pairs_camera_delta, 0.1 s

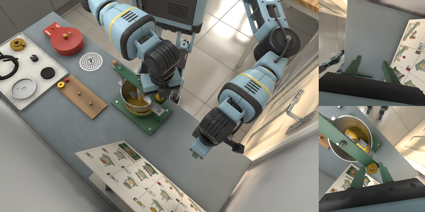R 2 -30 750, -3 44 90, 96 -23 14, 40. L 141 139 749, -2 43 90, -65 68 -34, 60. Base. Camera 884, 3 -43 -90

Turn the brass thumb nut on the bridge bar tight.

R: position x=+0 y=+0 z=+0 rotation rx=-0.4 ry=+0.0 rz=+0.4 grip=-37 | L: position x=+0 y=+0 z=+0
